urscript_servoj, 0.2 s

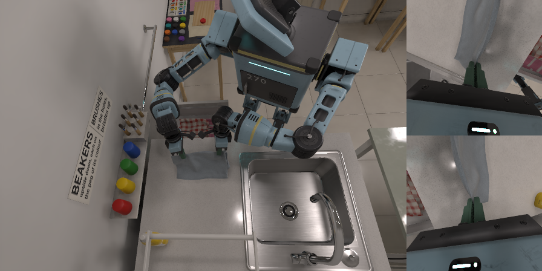R joints 73 40 -50 95 71 -92 -80, 540 -211 1013, 19 26 -95, 80 52 30, 3. L joints 100 1 -90 92 68 -92 32, 451 -72 1015, 32 3 -95, -80 -52 -29, 3. Torso joints 493. Base. Camera 782 149 1975, -34 -30 -89, -48 87 -11
servoj([1.2815, 0.6922, -0.8763, 1.6586, 1.2450, -1.5976, -1.3932]) # right
rq_move(247) # right
servoj([1.7492, 0.0227, -1.5782, 1.6040, 1.1861, -1.5970, 0.5624]) # left
rq_move(248) # left
set_torso([0.493])
set_base([0.000, 0.000, 0.0000])

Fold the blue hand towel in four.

servoj([1.2541, 0.7169, -0.8684, 1.6900, 1.2440, -1.5751, -1.3919]) # right
servoj([1.7431, 0.0073, -1.5901, 1.6098, 1.1735, -1.6039, 0.5841]) # left
rq_move(247) # left
set_base([0.000, 0.000, 0.0003])
